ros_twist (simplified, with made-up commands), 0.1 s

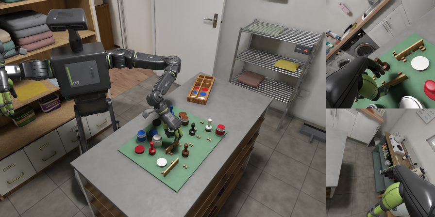R 412 -271 381, 0 0 -100, 100 0 0, 96, tips 15 -12 123, 21 106 124, 4 106 125, -13 107 122, -28 104 102. L 531 367 86, 6 5 -100, -82 -57 -8, 29, tips 15 -25 124, 24 -69 125, 6 -68 125, -10 -41 66, -21 -39 60. Base. Camera 1272 53 908, -74 26 -62, 34 94 0

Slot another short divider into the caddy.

right_twist: {linear: {x: 0.000, y: 0.000, z: 0.000}, angular: {x: 0.00, y: 0.00, z: 0.00}}
right_gripper: {position: 0.096}
right_thumb: {thumb_x: 0.000, thumb_y: 0.000, thumb_z: 0.000}
right_index: {index_x: 0.000, index_y: 0.000, index_z: 0.000}
right_middle: {middle_x: 0.000, middle_y: 0.000, middle_z: 0.000}
right_ring: {ring_x: 0.000, ring_y: 0.000, ring_z: 0.000}
right_little: {little_x: 0.000, little_y: 0.000, little_z: 0.000}
left_twist: {linear: {x: 0.042, y: -0.048, z: -0.054}, angular: {x: -0.02, y: -0.05, z: -0.21}}
left_gripper: {position: 0.029}
left_thumb: {thumb_x: 0.000, thumb_y: 0.000, thumb_z: 0.000}
left_index: {index_x: 0.000, index_y: 0.000, index_z: 0.000}
left_middle: {middle_x: 0.000, middle_y: 0.000, middle_z: 0.000}
left_ring: {ring_x: 0.000, ring_y: 0.000, ring_z: 0.000}
left_little: {little_x: 0.000, little_y: 0.000, little_z: 0.000}
cmd_vel: {linear: {x: 0.000, y: 0.000}, angular: {z: 0.00}}
